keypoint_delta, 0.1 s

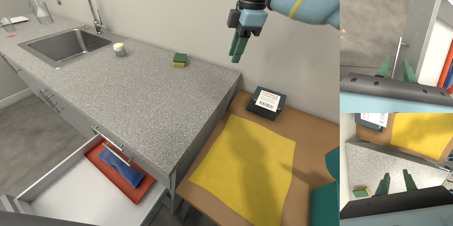R 198 203 432, -1 100 0, -12 0 -99, 36. L -565 732 -50, -6 91 41, 55 -31 77, 34. Base. Head 7 47. Camera 830, 0 73 68, 100 0 0

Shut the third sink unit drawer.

R500500500 L499513507500500500500500500 B500500500 E500501
